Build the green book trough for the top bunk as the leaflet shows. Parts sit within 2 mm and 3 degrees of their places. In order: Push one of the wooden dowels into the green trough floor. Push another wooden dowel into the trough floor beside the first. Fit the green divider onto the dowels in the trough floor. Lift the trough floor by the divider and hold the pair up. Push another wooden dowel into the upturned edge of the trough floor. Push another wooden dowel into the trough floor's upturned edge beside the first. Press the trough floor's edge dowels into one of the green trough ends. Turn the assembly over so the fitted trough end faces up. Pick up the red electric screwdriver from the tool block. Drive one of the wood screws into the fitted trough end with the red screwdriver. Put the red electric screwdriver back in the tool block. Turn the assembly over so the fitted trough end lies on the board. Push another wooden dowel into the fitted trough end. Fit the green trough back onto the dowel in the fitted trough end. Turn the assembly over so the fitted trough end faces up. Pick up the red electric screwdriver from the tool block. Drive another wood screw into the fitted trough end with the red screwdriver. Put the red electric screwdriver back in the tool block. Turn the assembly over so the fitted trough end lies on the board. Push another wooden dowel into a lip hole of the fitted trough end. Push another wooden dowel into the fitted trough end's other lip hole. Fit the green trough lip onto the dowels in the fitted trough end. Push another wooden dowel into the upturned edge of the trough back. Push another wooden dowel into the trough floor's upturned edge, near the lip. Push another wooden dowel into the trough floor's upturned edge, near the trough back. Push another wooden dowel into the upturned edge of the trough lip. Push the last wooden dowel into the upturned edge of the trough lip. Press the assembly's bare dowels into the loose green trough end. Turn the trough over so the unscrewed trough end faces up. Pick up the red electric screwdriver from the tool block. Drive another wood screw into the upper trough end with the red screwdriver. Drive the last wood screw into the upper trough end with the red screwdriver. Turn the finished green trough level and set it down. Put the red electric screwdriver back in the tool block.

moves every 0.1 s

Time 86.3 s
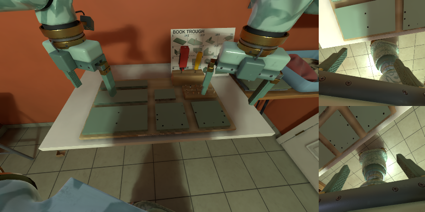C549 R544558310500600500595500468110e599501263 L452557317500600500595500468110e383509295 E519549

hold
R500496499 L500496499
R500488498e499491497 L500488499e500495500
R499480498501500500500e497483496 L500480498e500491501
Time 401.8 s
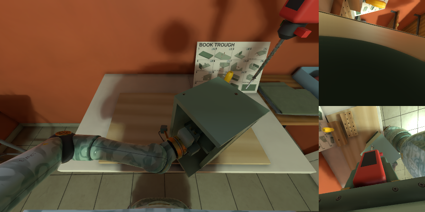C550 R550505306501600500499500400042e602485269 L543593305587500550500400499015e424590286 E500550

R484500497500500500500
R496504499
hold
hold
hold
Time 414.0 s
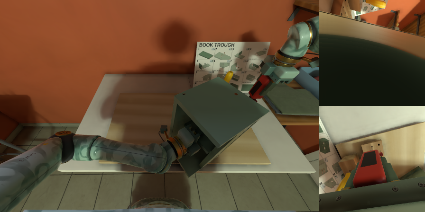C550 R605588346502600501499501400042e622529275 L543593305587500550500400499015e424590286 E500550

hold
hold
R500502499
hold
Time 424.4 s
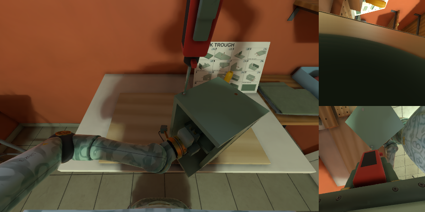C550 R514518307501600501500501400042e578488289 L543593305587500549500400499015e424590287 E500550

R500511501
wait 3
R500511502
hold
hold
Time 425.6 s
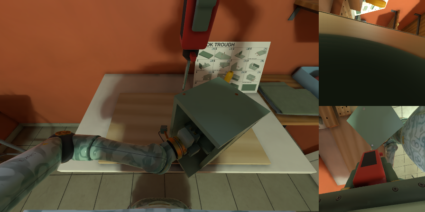C550 R511515308501600501501501400042e574486287 L543593305587500549500400499015e423590286 E500550

R471526512
R483543508e493531525
R499550508e507536524
R510549512
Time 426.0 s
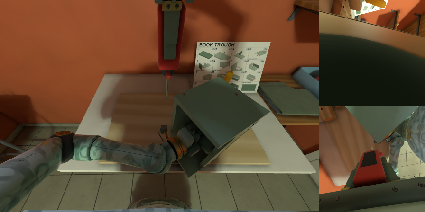C550 R503528311502600501501501400042e570496296 L543593305587500549500400499015e424590286 E500550

R518544521
R523538529499501500500
R527530535
R529525538
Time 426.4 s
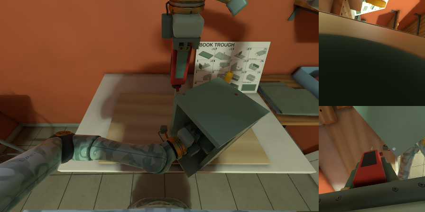C550 R513548323501600500500500400042e578507300 L543593305587500549500400499015e424590286 E500550

R530521540
R531518541
R532515541
R533514541 L499503500
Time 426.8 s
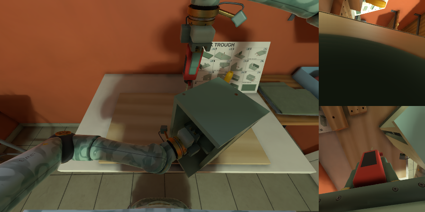C550 R524557338502600500500500400042e584512300 L543593305587500549500400499015e424590286 E500550

R535514541 L499498500
R536514540501501500500 L498491502500500501500
R537513538 L494482513499505503500
R537513535 L489475523498511506500
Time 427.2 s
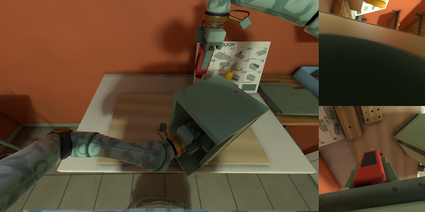C550 R541564357501600500499500400042e585516300 L542591307588503547502400501015e421585289 E500550

R539514534500500500500 L486478526499513509500
R540515533 L485483523500513511500e482434528
R541515532501500500500 L487488517500512513500e490430524
R537515529 L489490513500510514500e499427520
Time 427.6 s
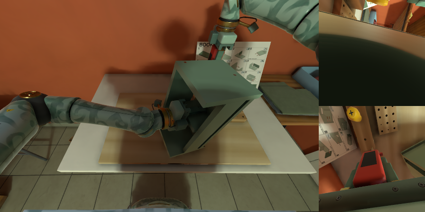C550 R559572372501600499499499400042e581521303 L536585316594519528519402502015e414558302 E500550

R524514518 L490493510501509516500e507429514
R509513506 L491496508502508516500e512432508
R500506500 L492497506502507516500e518437504
L492500504502506517500
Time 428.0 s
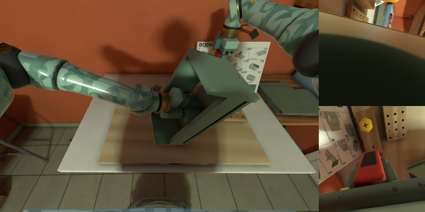C550 R565579377502600500499500400042e577526305 L533585320590541516542409497015e419530306 E500550

L492502503502506518500
L493503503502506517500
L493505501502505517500
L492507500502505517500
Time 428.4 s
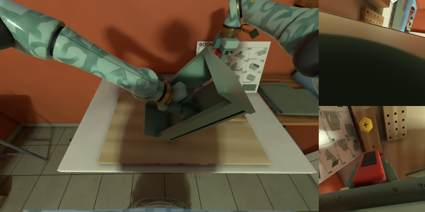C550 R565578377501600500499500400042e577525305 L530588321579560509561421492015e431509303 E500550

L492510500502505517500
L492512499501505517500
L491513497501504518500
L490514496501504518500e530493493
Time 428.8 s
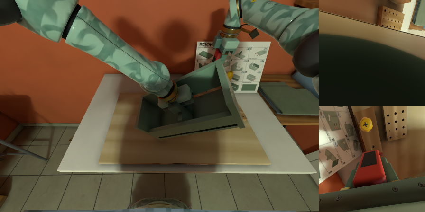C550 R565578377501600500499500400042e577525305 L526595321558581505581443485015e446500299 E500550

L490517495501504517500e528499495
L489519495501504517500
L488521494501504517500e528506496
L488523493500504517500e524512499
